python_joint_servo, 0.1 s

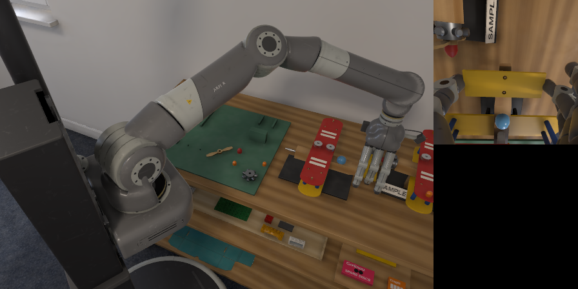R joints -9 68 -50 62 24 83 89, 741 -184 891, -2 -2 -100, -86 -51 2, 115, tips 0 -72 176, 30 94 176, 0 66 178, -30 94 176. Torso joints 772. Base. Camera -50 -518 1636, 40 63 -67, 84 -55 -2
arm.servo_j([-0.153, 1.186, -0.876, 1.080, 0.419, 1.449, 1.545])
arm.gripper.move(0.115)
arm.move_thumb(0.000, -0.072, 0.176)
arm.move_index(0.030, 0.094, 0.176)
arm.move_middle(0.000, 0.066, 0.178)
arm.move_ring(-0.030, 0.094, 0.176)
torso.move(0.772)
base.move(0.000, 0.000, 0.000)

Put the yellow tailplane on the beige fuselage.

arm.servo_j([-0.153, 1.192, -0.873, 1.083, 0.426, 1.439, 1.548])
arm.gripper.move(0.100)
arm.move_thumb(0.000, -0.061, 0.177)
arm.move_middle(0.000, 0.050, 0.179)
arm.move_ring(-0.030, 0.094, 0.177)
